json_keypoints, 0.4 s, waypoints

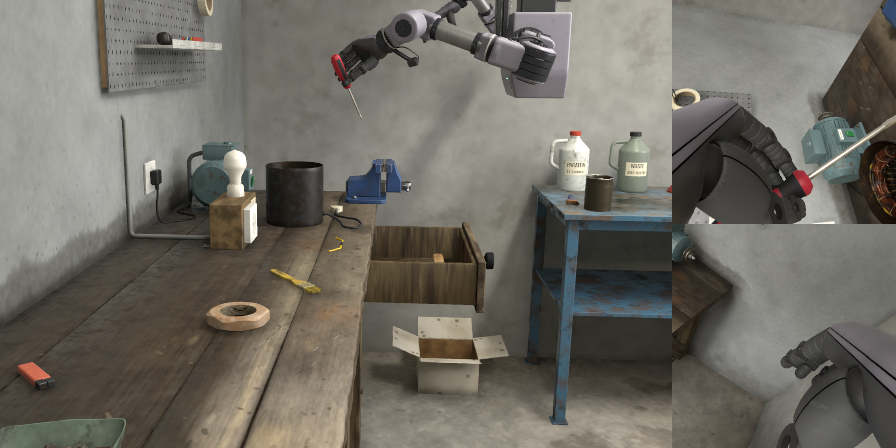R 279 -352 1399, 0 0 -100, 100 0 0, 96, tips 15 -12 123, 26 105 124, 5 106 125, -16 106 122, -40 102 103. L 555 493 1272, 69 18 -70, -36 93 -11, 13, tips 15 -32 124, 22 -61 125, 5 -58 125, -12 -58 122, -30 -57 109. Base. Camera 379 2554 1327, 9 -97 -21, -100 -10 1
{"right": {"points": [279.5, -351.8, 1518.7, 221.2, -352.0, 1398.8, 337.2, -352.0, 1398.5], "thumb": [15.0, -12.0, 123.1], "index": [25.9, 105.4, 124.4], "middle": [5.0, 106.3, 125.3], "ring": [-16.1, 106.2, 121.7], "little": [-39.7, 102.0, 103.2]}, "left": {"points": [472.2, 471.2, 1356.2, 548.7, 508.5, 1270.0, 560.6, 477.9, 1273.7], "thumb": [15.5, -31.6, 123.9], "index": [21.7, -61.4, 124.9], "middle": [5.0, -57.9, 125.1], "ring": [-11.7, -58.1, 121.8], "little": [-30.2, -57.0, 108.7]}, "base": [0.0, 0.0, 0.000]}

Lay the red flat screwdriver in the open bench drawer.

{"right": {"points": [280.4, -351.6, 1519.2, 222.5, -351.6, 1399.2, 338.5, -351.6, 1399.2]}, "left": {"points": [473.4, 471.2, 1357.1, 552.1, 502.8, 1271.6, 559.4, 484.1, 1273.7], "thumb": [17.5, -64.6, 109.9], "index": [19.8, -39.7, 115.1], "middle": [5.0, -46.7, 119.4], "ring": [-11.8, -52.7, 119.8], "little": [-33.0, -56.3, 108.6]}, "base": [-5.3, -2.7, 0.019]}
